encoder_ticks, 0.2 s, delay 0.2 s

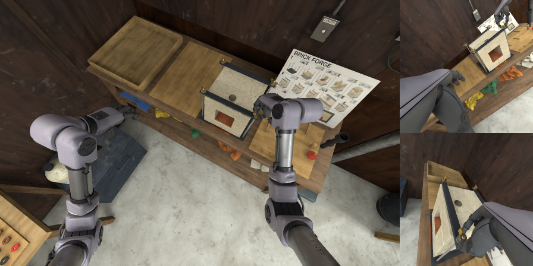R joints 19 5 103 20 -87 -11, 558 -244 289, -2 10 -99, 95 31 1, 5, tips 15 31 125, 21 59 126, 5 45 63, -12 43 57, -28 40 51. L joints 9 20 131 36 -100 -8, 451 270 361, 0 0 -100, -86 50 0, 96, tips 15 25 117, 27 -118 116, 5 -119 117, -17 -119 114, -42 -113 95. Torso joints 786. Base. Head 0 68. Camera 216 0 934, 37 0 -93, 0 -100 0
2263,2105,3226,2279,1059,1925,5,15,31,125,21,59,126,5,45,63,-12,43,57,-28,40,51,2148,2274,3543,2456,908,1960,96,15,25,117,27,-118,116,5,-119,117,-17,-119,114,-42,-113,95,786,0,0,2048,2047,2827

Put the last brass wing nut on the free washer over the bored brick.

2260,2105,3227,2279,1060,1925,15,15,24,125,23,68,126,5,44,67,-12,42,60,-28,39,54,2148,2274,3544,2457,908,1960,96,15,25,117,28,-119,116,5,-120,118,-17,-119,114,-42,-114,94,786,0,0,2048,2047,2827
